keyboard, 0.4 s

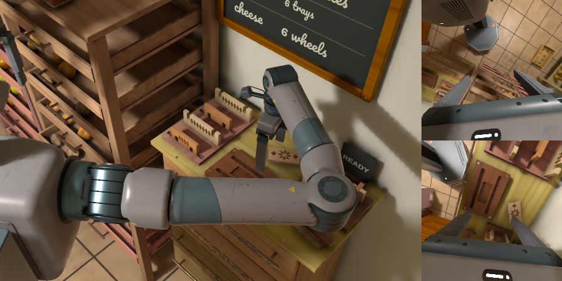R 165 997 875, 0 100 -1, 51 1 86, 117. L -521 720 871, 0 100 0, -99 0 13, 128. Base. Camera 1128, 0 74 68, 100 0 0

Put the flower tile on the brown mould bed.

R> d25 f32 w35 e38
